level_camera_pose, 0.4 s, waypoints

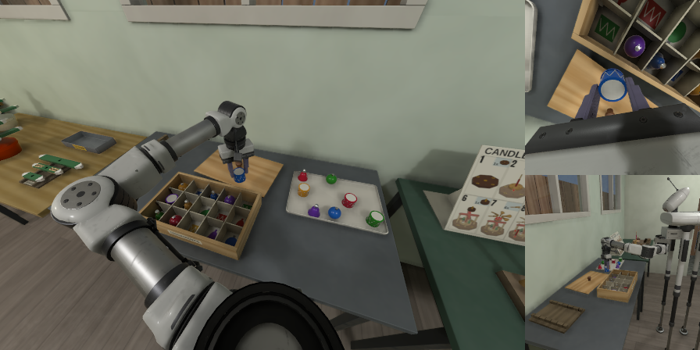R -88 451 480, 0 100 -1, -91 -1 -42, 44. Base. Camera 582, 0 70 72, 100 0 0
R478613370500600499409499458044 B500500500

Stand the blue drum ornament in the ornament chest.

R438614366500600499409499459041
